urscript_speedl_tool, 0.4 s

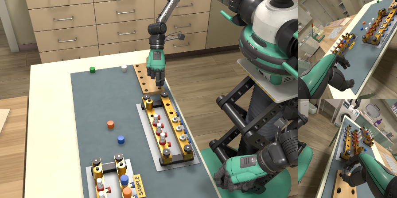R 44 878 1152, 1 100 -3, -4 -3 -100, 14, tips 15 32 124, 24 61 125, 6 62 125, -10 40 60, -21 39 55. L 231 775 550, 0 100 1, 98 0 -20, 42, tips 15 -18 124, 24 -75 126, 6 -75 125, -9 -40 66, -21 -39 60. Base. Camera 945, 0 65 76, 100 0 0

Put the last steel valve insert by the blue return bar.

speedl(in_tool([0.042, 0.161, -0.090, -0.01, -0.04, 0.44]), a=5) # right
rq_move(254) # right
set_thumb([0.000, 0.000, 0.000]) # right
set_index([0.000, 0.000, 0.000]) # right
set_middle([0.000, 0.000, 0.000]) # right
set_ring([0.000, 0.002, -0.004]) # right
set_little([-0.001, 0.003, -0.003]) # right
speedl(in_tool([0.000, 0.000, 0.000, 0.00, 0.00, 0.00]), a=5) # left
rq_move(145) # left
set_thumb([0.000, 0.000, 0.000]) # left
set_index([0.000, 0.000, 0.000]) # left
set_middle([0.000, 0.000, 0.000]) # left
set_ring([0.000, 0.000, 0.000]) # left
set_little([0.000, 0.000, 0.000]) # left
set_base([0.000, 0.000, 0.000])
